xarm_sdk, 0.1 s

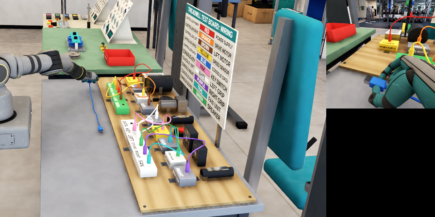R 436 606 839, 2 70 -71, 100 -3 0, 7, tips 15 24 91, 15 49 93, 5 38 52. Base. Camera 242 -1388 1542, 26 89 -38, 97 -25 7
arm.set_servo_cartesian([436.5, 605.9, 839.5, -180.0, -44.8, 88.2])
arm.set_gripper_position(69)
arm.move_thumb(15.1, 24.5, 91.3)
arm.move_index(15.1, 49.2, 92.8)
arm.move_middle(5.3, 38.1, 52.1)
base.move(0.0, 0.0, 0.0)

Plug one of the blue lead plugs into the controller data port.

arm.set_servo_cartesian([433.4, 602.8, 851.4, -181.3, -44.2, 90.9])
arm.set_gripper_position(0)
arm.move_thumb(15.2, 34.7, 85.6)
arm.move_index(18.0, 37.2, 85.7)
arm.move_middle(5.3, 37.6, 52.3)
base.move(-0.2, 0.0, 0.0)
